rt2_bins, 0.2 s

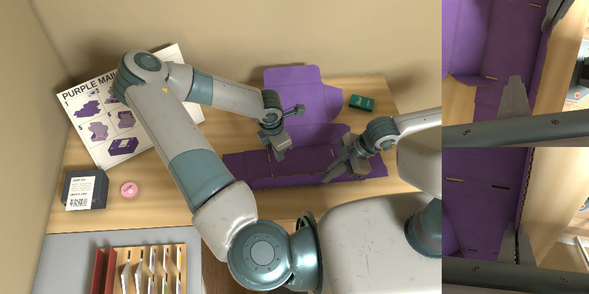R 438 -49 42, 0 42 -91, -100 0 -1, 3. L 492 97 108, 1 -22 -98, -94 -34 6, 0. Base. Camera -111 297 1081, 56 -2 -83, -8 -100 -3

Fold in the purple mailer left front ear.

0 128 129 128 128 128 128 254 97 149 125 128 128 128 254 128 128 128
